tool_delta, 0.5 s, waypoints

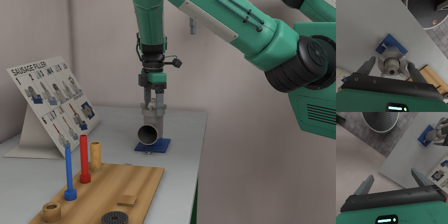R 140 24 1311, 0 100 0, -80 0 -61, 110. L -43 266 1063, 1 100 -1, 39 -1 -92, 94. Camera 393, 0 25 97, 100 -2 0

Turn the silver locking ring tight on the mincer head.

R500500500 L499501500500500463500
